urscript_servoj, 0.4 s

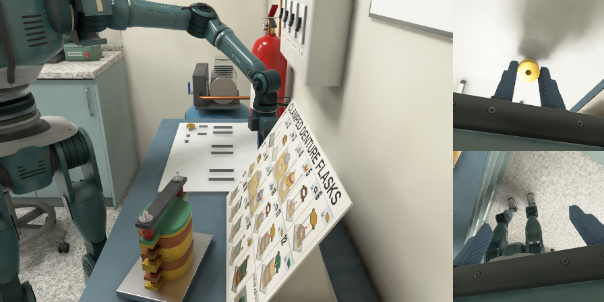R joints 119 47 -94 114 -65 97 -112, 378 -175 1225, 0 0 -100, 0 -100 0, 110. L joints 54 79 -81 80 -91 62 65, 386 543 889, 2 -1 -100, 91 -42 2, 30. Torso joints 502. Base. Camera 1038 -150 1347, -69 58 -43, 65 76 0
servoj([2.0802, 0.8231, -1.6485, 1.9856, -1.1326, 1.7012, -1.9628]) # right
rq_move(0) # right
servoj([0.9392, 1.3809, -1.4086, 1.3974, -1.5929, 1.0800, 1.1423]) # left
rq_move(185) # left
set_torso([0.502])
set_base([0.000, 0.000, 0.0000])

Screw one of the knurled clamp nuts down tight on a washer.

servoj([1.1048, 1.3630, -1.4322, 1.6100, -1.6720, 1.2372, 1.3882]) # left
rq_move(253) # left
set_base([0.000, 0.000, 0.0002])
